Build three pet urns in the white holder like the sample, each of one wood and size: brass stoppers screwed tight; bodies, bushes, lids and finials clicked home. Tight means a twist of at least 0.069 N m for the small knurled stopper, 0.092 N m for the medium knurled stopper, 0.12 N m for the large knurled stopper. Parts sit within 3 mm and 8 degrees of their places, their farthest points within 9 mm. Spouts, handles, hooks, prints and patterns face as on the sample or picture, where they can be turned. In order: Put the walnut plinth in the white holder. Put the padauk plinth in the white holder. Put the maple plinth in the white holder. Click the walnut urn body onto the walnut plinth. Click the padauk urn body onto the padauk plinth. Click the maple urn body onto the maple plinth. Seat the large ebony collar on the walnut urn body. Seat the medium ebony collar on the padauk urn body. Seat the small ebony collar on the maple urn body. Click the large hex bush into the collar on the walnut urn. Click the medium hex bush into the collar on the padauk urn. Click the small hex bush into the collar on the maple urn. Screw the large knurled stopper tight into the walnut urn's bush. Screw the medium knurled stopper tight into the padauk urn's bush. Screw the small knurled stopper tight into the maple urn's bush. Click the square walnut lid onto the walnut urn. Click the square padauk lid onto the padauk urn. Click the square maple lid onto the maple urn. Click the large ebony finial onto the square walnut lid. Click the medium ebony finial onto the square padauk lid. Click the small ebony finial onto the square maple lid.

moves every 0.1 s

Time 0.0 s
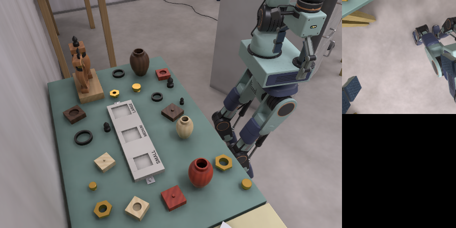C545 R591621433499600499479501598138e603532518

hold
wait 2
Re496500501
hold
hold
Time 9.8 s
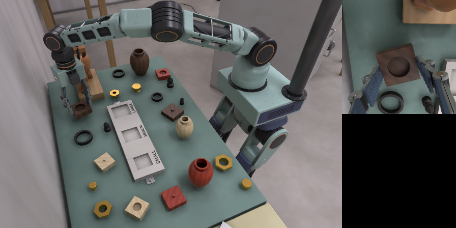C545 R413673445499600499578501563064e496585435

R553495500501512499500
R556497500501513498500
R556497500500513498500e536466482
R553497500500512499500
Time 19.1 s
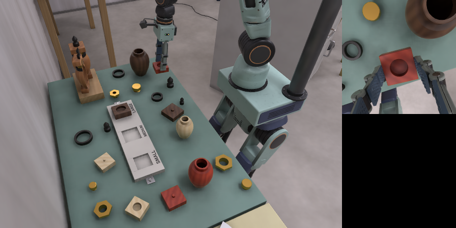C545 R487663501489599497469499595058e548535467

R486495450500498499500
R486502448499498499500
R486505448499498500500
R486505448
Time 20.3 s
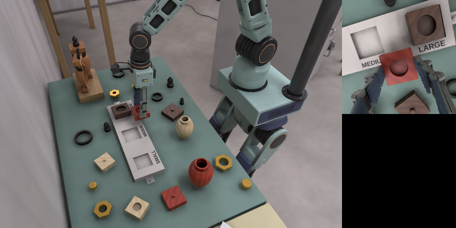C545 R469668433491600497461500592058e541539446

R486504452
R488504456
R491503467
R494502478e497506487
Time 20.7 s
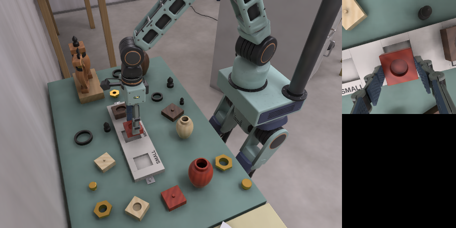C545 R465670416491599496461500592058e537543438

R497501490
hold
hold
hold
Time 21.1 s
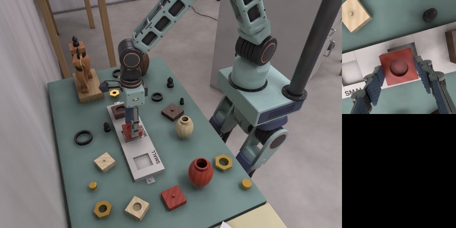C545 R464670414490599496461500592058e536544436

hold
hold
R497501505500499500500
R494502508
R495501506500499500500
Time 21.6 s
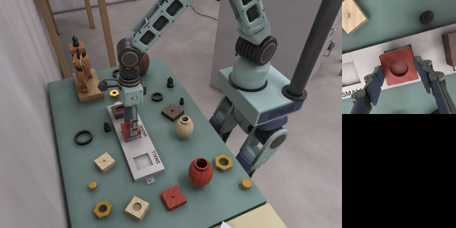C545 R463670417490599496460500592058e535545436

hold
hold
R500506501
R499512502
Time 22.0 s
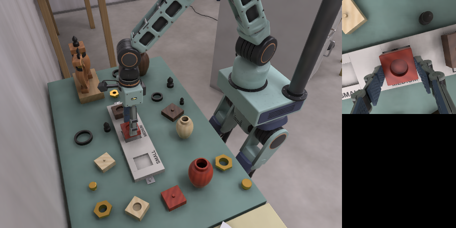C545 R463672417490599496459500591058e535545436

R499514501
R499511500
R500509500
R500507500
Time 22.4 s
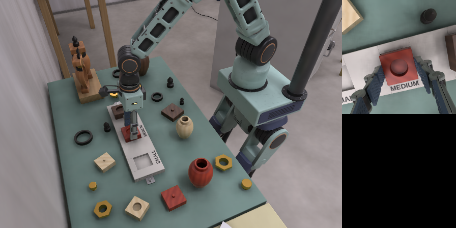C545 R462677417490599496459500591058e532547435

R500505501
hold
hold
hold
R500500501500500500512
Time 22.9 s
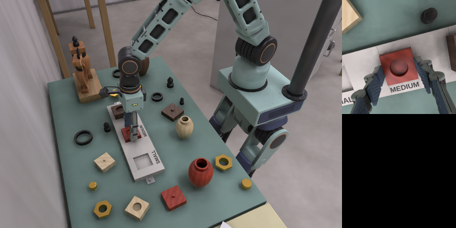C545 R462678417490599496459500591058e531547435

hold
hold
hold
R500500499
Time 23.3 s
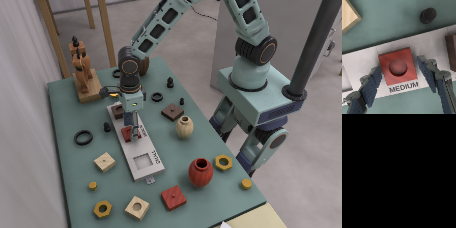C545 R462678417490599496459500591070e531547435

hold
hold
R500491498
R501483495
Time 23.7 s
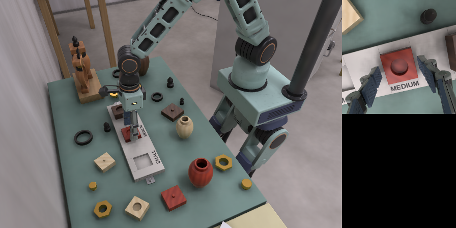C545 R462675417490599496459500591070e532547435

R503482485501503500500
R505488473501506499500
R506495463501511499500
R507500459501515498500
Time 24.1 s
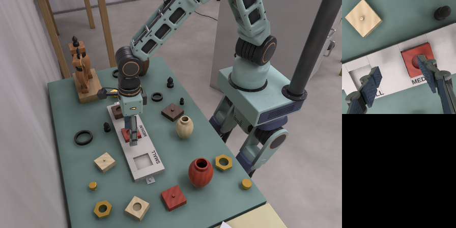C545 R465671404491600498471500596070e536547431

R508502459501517498500
R507501461500517498500
R506501462500517498500
R506501462500517498500
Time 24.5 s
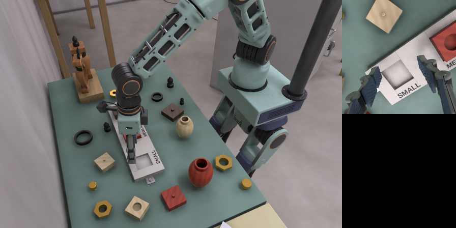C545 R468671387494600501497499600070e537551420

R507501461500517498500
R507501462499517498500
R507501462499517499500e505515477
R507501461499517499500
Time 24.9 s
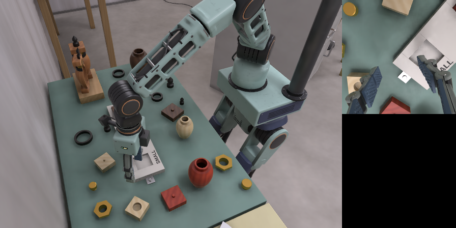C545 R471672370497600501523499597070e539558410

R508501460499517498500
R507501461499517498500
R506502461499514499500
R507501460499511499500
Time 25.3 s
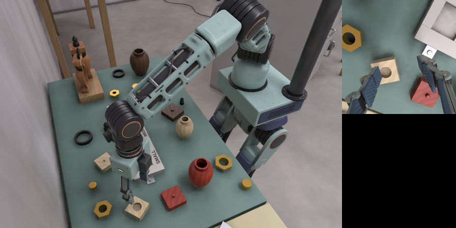C545 R474672355499600501543500590070e540566401

R506501468500506499500
R503501480
R501500491499501500500
hold
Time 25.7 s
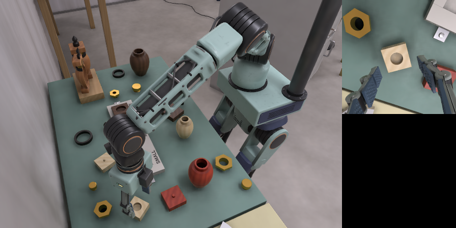C545 R476672345500600501548499588070e539571397

R500500500
hold
R499502500
R496509501
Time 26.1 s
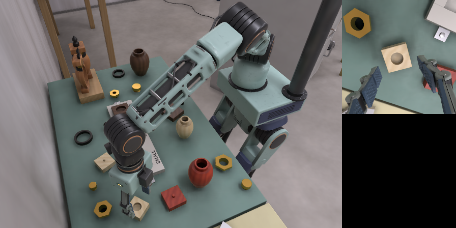C545 R476672345500600500548500588070e539571397

R494517502500499500500
R495519502
R498515500
R500509500
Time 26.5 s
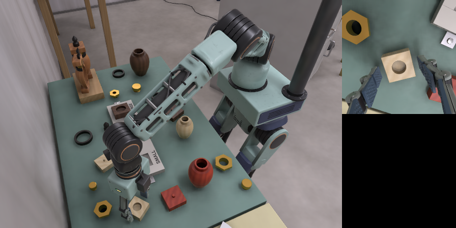C545 R474680346500600501547499588070e537575396

hold
R500500500
R500500500499500500469
hold
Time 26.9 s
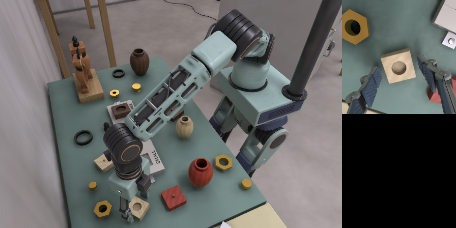C545 R474681346500600500547500588067e537575396

R500499500
hold
hold
hold
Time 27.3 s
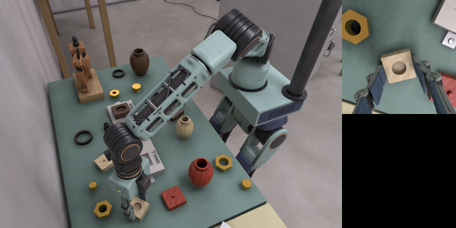C545 R474680346500600500547500588051e537575396

hold
hold
R500491501
R500483504500498500500
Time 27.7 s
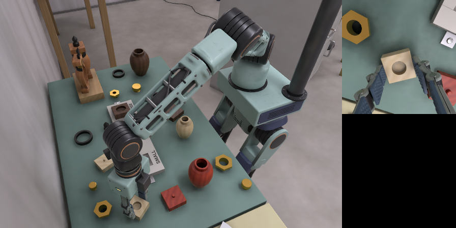C545 R474678346500600500547500588051e537574396

R501482512500492500500
R502486519500487500500
R502491522500485500500
R502495523501484500500
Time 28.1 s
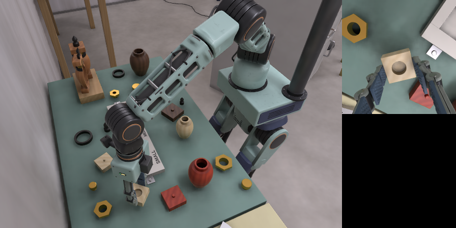C545 R474673354500600500529501596051e538566401

R502498523501483499500
R502499522500483500500
R502498522500483500500
R502498523500483500500
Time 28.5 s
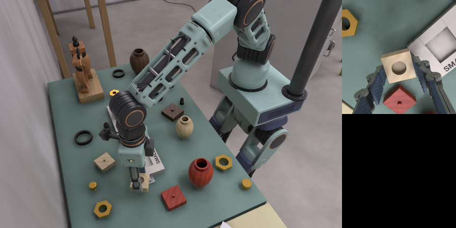C545 R475672364500600500503500600051e538560408

R502498523500483500500
R502498523500483499500e502490512
R502498522501483499500e502490511
R502498522501484500500
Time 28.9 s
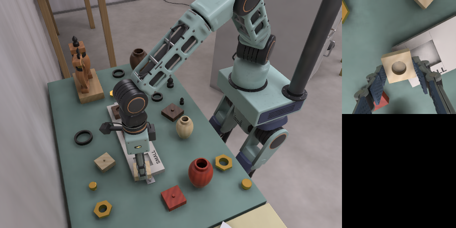C545 R476671373500600500481500598051e538555413

R502498525500484500500
R502498526500485500500
R502498523500490500500
R501498517500496500500
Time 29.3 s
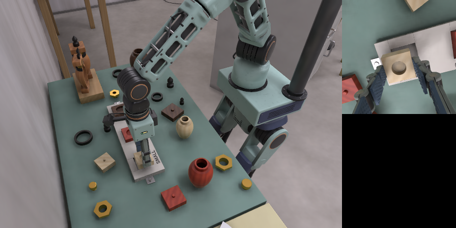C545 R477670384500600500460500592051e539550420

R501499509
hold
R500500500501500500500
hold
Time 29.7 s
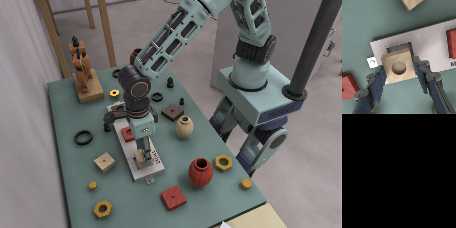C545 R477670385500600500460500591051e539549422

hold
R496502502
R493503504
R495503504
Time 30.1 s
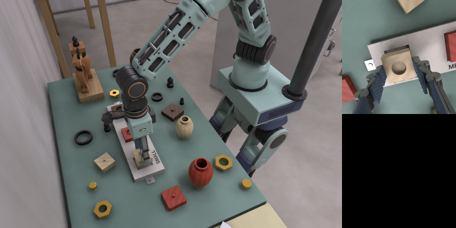C545 R475671387500600500460500592051e538550421

hold
hold
hold
R499505500
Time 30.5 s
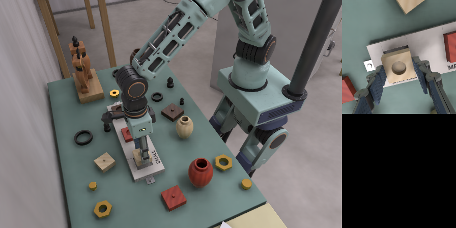C545 R475671387500600500460500592051e538550421

R500511500
R500513499
R500511500
R500509500
